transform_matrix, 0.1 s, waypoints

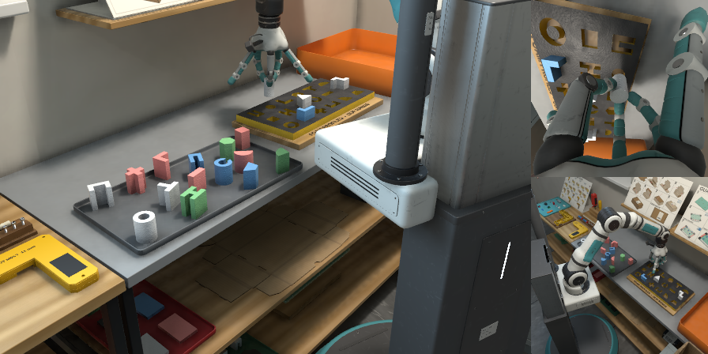R 638 61 903, 3 1 -100, 91 -40 2, 26, tips 0 -20 146, 106 -34 135, 12 17 147, -13 18 146, -109 -36 133. Base. Camera -677 764 1410, 78 -41 -48, -47 -88 -2
matrix: 0.404 0.914 0.028 0.638 0.915 -0.404 0.008 0.061 0.019 0.023 -1.000 0.903; gripper: 0.026; thumb: 0.000 -0.020 0.146; index: 0.106 -0.034 0.135; middle: 0.012 0.017 0.147; ring: -0.013 0.018 0.146; little: -0.109 -0.036 0.133
base: 0.000 0.000 0.000

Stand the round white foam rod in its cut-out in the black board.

matrix: 0.404 0.914 0.032 0.639 0.914 -0.405 0.003 0.057 0.016 0.028 -0.999 0.903; gripper: 0.023; thumb: 0.000 -0.018 0.145; index: 0.109 -0.035 0.133; middle: 0.011 0.015 0.146; ring: -0.012 0.017 0.146
